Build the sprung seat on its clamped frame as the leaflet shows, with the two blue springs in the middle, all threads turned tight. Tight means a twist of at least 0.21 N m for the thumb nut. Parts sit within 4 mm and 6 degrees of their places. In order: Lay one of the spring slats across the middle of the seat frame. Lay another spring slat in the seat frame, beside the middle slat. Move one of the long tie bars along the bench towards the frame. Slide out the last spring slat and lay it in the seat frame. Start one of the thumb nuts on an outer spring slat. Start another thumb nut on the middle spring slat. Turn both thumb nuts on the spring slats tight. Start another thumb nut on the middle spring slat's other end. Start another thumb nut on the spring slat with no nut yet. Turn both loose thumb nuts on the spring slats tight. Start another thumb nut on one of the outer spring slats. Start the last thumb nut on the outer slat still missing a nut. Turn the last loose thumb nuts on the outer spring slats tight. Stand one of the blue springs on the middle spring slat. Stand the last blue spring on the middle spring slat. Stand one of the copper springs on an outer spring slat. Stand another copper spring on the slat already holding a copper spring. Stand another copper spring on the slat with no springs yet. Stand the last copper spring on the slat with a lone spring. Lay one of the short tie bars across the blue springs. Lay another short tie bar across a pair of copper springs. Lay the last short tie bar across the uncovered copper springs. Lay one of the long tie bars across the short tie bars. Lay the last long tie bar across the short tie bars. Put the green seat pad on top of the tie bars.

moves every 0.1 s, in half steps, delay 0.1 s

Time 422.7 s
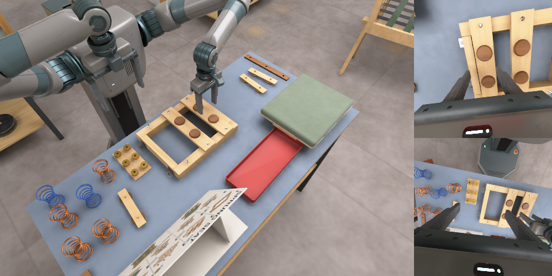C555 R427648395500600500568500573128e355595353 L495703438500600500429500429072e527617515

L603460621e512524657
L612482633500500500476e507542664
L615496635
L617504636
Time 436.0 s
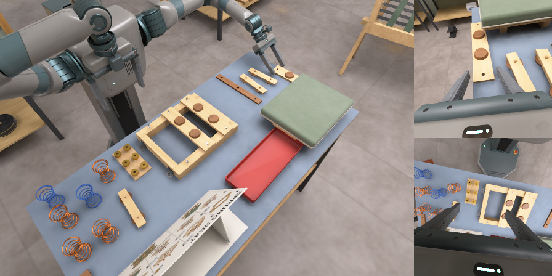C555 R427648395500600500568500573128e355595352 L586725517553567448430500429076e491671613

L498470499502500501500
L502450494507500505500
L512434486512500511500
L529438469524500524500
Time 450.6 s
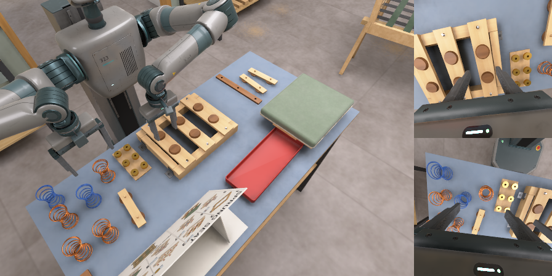C555 R398683357500600500568500573128e317631339 L454695399500600499422500437072e507614468

L571464626500582500500e576510615
L579496639503592500500
L583524646503598500500
L581542645503598500500
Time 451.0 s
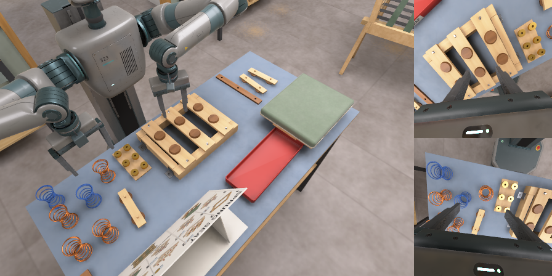C555 R398683357500600500568500573128e317631339 L465688418500600499403500477072e520617487

L574548635503590500500
L564548618501580498500e555564617
L549538591501560498500
L533528565501542498500
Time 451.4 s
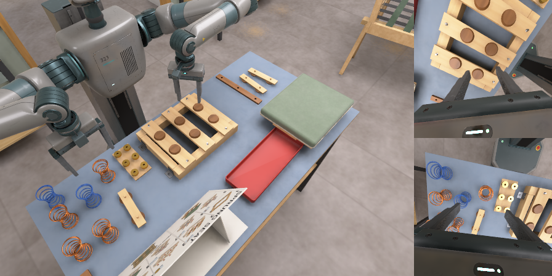C555 R398683357500600500568500573128e317631339 L476696439500600499403500525072e530627507

L518516537503524500500
hold
hold
hold
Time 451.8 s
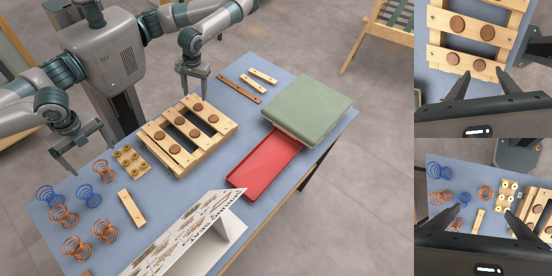C555 R398683357500600500568500573128e317631339 L480698445500600500408500539072e532630511

hold
B499501500
B493507497
B482516492
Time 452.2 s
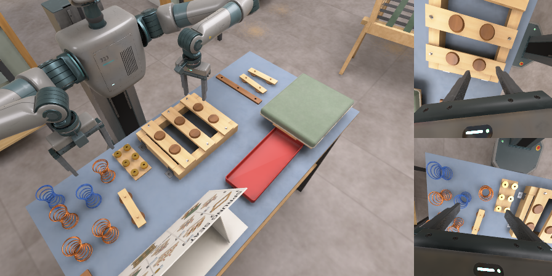C555 R398683358500600501568500573128e316631341 L480699445500600500408500539072e532630512

B472525488
B468528487
B473524489
B486513494
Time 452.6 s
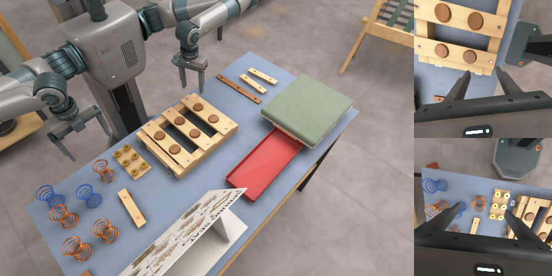C555 R391681375500600499571500571128e310631359 L476698459500600499409500542072e531630523

hold
hold
hold
hold
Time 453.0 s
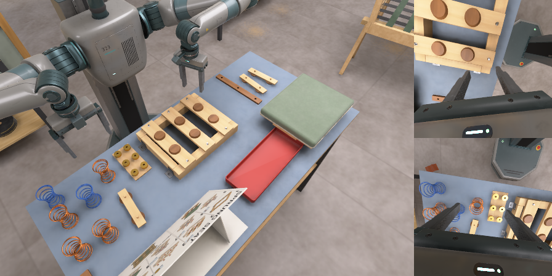C555 R392683373499600501571500570128e310631360 L477699457500600501409499542072e531630523

hold
hold
hold
hold
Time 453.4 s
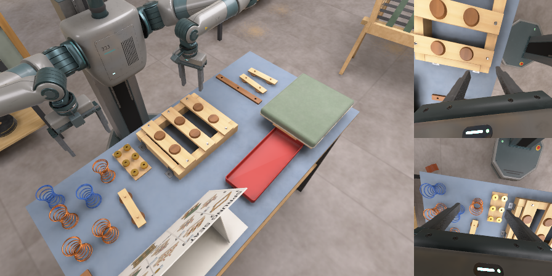C555 R391682375500600500571500571128e309631360 L476698459500600500409500542072e531630523

hold
hold
hold
hold
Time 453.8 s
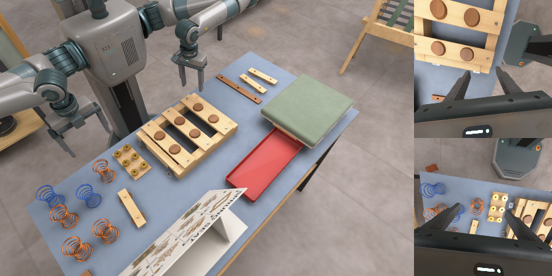C555 R391683374500600500571500571128e309631360 L476698459500600500409500542072e531630523

hold
R511502495500508500500 L489498492500500500469
R524506487500518500500 L473496479
R549516469500538500500 L445494454
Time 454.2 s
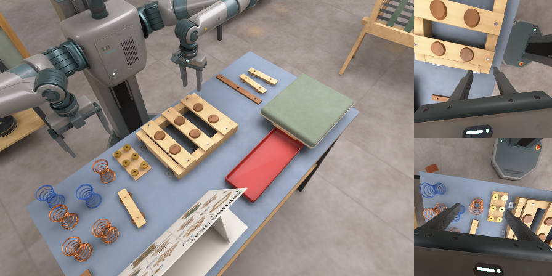C555 R393683374500600500573500568128e311631359 L475698457500600500409500542041e531629521

R575526450500558500500 L420492429500498500500
R602538428498580499500e590486480 L396492407
R623546415498594499500e610484480 L380492393e427472343
R636548407498604499500e626486481 L370492386499498502500e412472340
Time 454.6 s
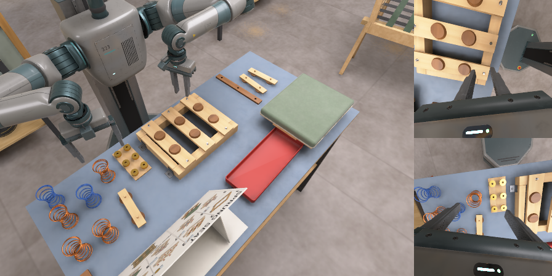C555 R407688364499600501593500536128e323629357 L461697444500600501409500542041e523626501

R639548407498608499500e634492484 L366492384
R630546413497600498500e627496489 L365496383497498500500
R613540423497588498500 L365502383497498500500
R587530442497568498500 L365510383497498500500
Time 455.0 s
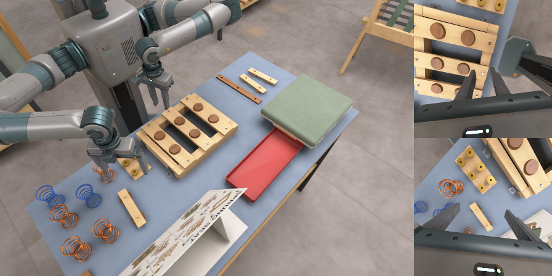C555 R427696349499600501598501482128e343628355 L440697425500600501409500541041e506622476

R560520459497548498500 L366518384
R534510480 L370532386497498500500e375528385
R517502493497512498500 L376548391e376538395
L395566406497498500500e393548412
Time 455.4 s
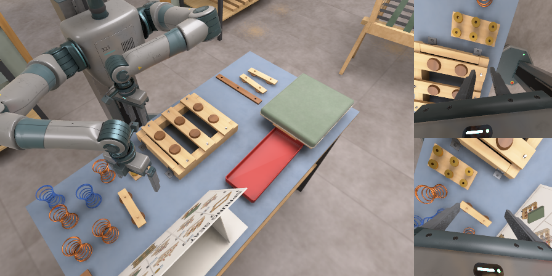C555 R435699344500600501592501462128e351628354 L419701406500600501408500540041e486625457

L417580427e415558430
L446576452496498502500e447554453
L470562474
R500498503 L488538489
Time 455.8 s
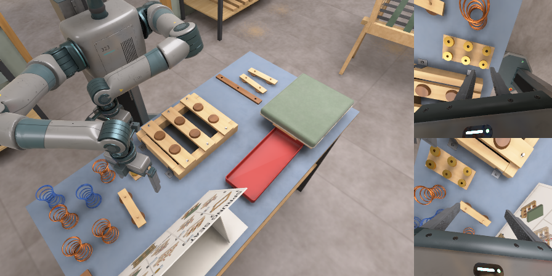C555 R435699344500600500592500461128e351628354 L408713396500600501408500539041e475633447

hold
hold
hold
hold
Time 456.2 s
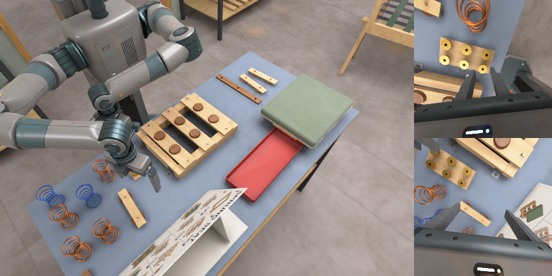C555 R435699344500600500592500461128e351628354 L408716396500600500408500539041e474635447

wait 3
R501494506
hold
hold
R499496504
hold
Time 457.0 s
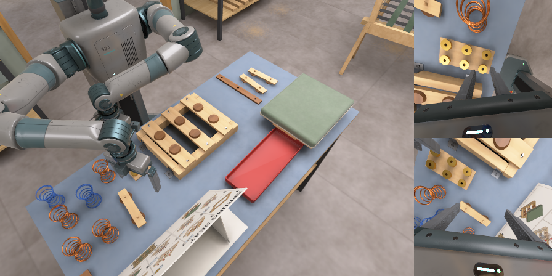C555 R435698344500600500592500461128e351628354 L408716396500600500408500539041e475635447

hold
L500508503
L500520503
L500536503
L500544503
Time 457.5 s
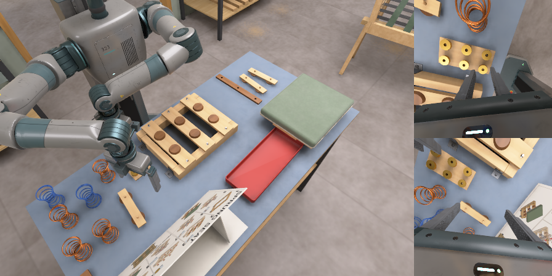C555 R435698344500600500592500461128e351628354 L408718396500600500408500539041e475636447

L500542503
L500532503
L499520502
L499508502500500500473
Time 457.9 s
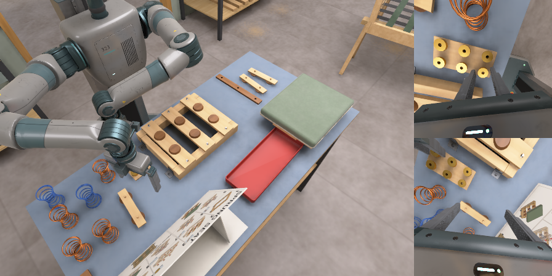C555 R435698344500600500592500461128e351628354 L408724396500600500408500539041e475640446

L500502503
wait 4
L500496503
L500484503
L500468503
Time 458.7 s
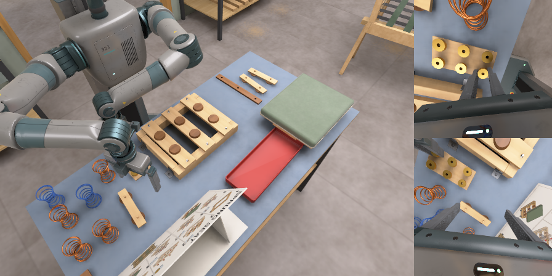C555 R435698344500600500592500461128e351628354 L408725396500600500408500539027e475640446

L502446504498498499500e500470507
R498498506500500500460 L508428510500492500500e504452515
R492498514500500500460 L525410527500476500500e522440528
R484498530500500500460 L545400547500456500500e544428546
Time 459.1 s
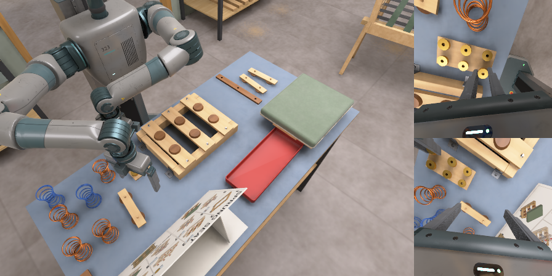C555 R435699344500600500592500461092e350628354 L409717396500600500407500537027e476633448

R465502556500500500460 L571400572500430500500e571420570
R450508582500500500474 L592410594500410500500e589418589
R438522596 L608426610502394501500e599422606
R438538596 L615438618502386501500e601426620
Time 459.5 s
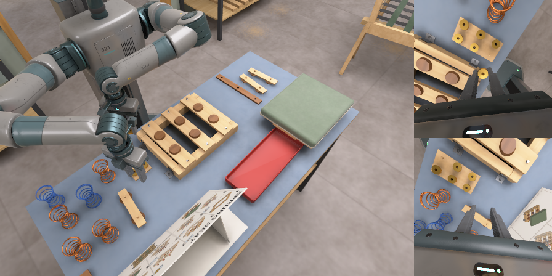C555 R430700353500600500592500462041e343628354 L420702407500600499400500500027e489620461

R448562581 L620450621502380501500e598428632
R459580562 L623456624503378500500e591432642
R474576540 L625460625503378500500e584438652
R486562524 L625460625503378502500e577444662
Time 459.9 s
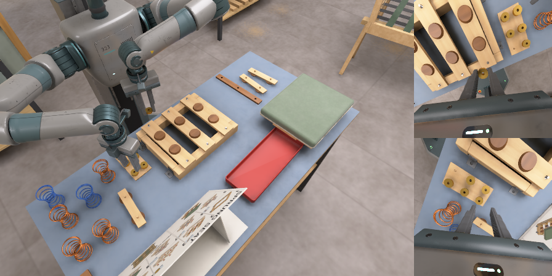C555 R422709365500600499592499462041e338632353 L439694425500600499421499439027e503608483

R494536513 L625464625502378501500
L622474622502380501500
L610500612502392501500
L590530595502408501500
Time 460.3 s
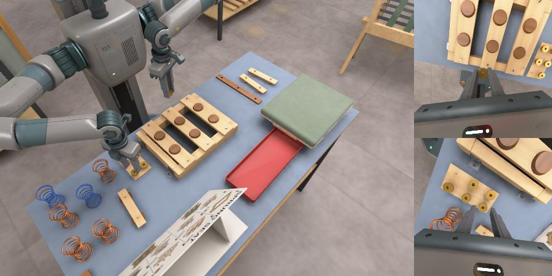C555 R421716367500600500592500462041e338634353 L458689444500600499475499403027e514602510

L565568568503434500500
L541594543503458500500e527536521
L519592521
L508572510
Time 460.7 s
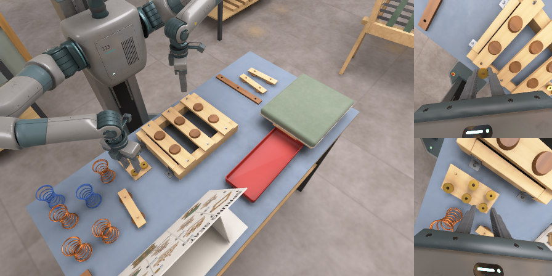C555 R421716367500600500592500462041e338634353 L468699455500600500510500401027e519606518

L501540506
L499518504
L500506503498500499500
hold
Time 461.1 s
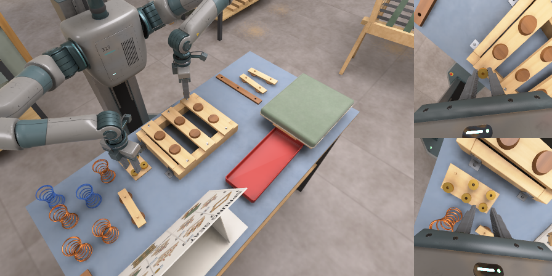C555 R420716367500600500592500462041e338634353 L469706455500600500512500401027e520608516

hold
L499498502
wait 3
L499498502
hold
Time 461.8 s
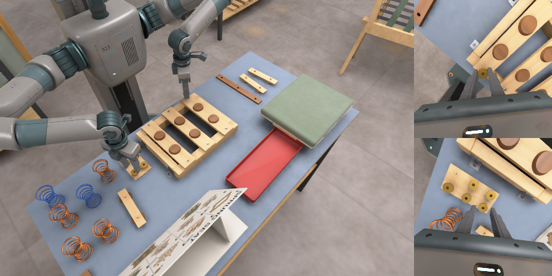C555 R421716367500600500592500462041e338634353 L469706455500600500512500401027e520608516

hold
R499508502499502502500
R500518500
R500534500
R500542500
R499542502
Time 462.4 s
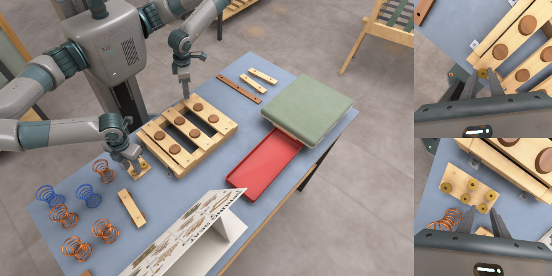C555 R421720366499600500592501461041e339636352 L469707455500600500512500401027e520608516

R499532502
L498498503
R499508502500500500473
hold
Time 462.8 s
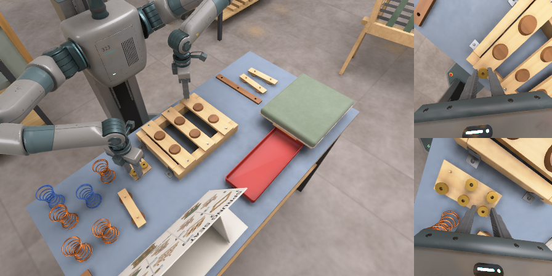C555 R420725366499600500592500461027e339638352 L469707455500600500512500401027e520608516

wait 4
R500498503
R500484503e503486502
R500466503
R505440503498496499500
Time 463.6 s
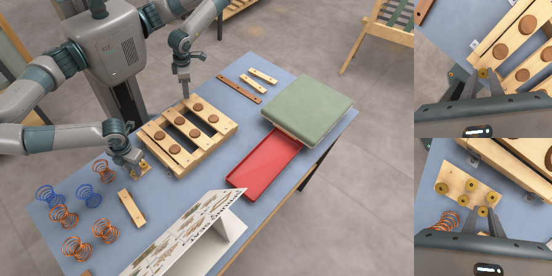C555 R420724366499600500592501461027e339637352 L469707455500600500512500401027e520608516

R513420509500490500500
R539398518500474500500
R568386528500454500500
R604388539500432500500e604442519
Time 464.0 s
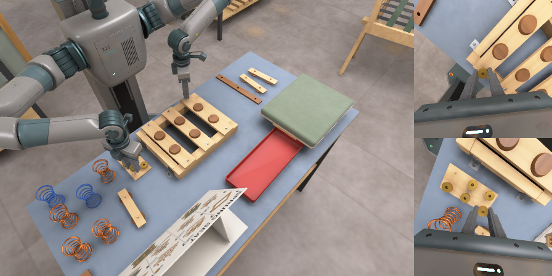C555 R424712368500600500595500468027e343631354 L469706455500600500512500401027e520608516

R629398549500414500500e632448524
R648414558500402500500e655458531
R657426562500396500500e663474536
R660438564500394500500e667486544
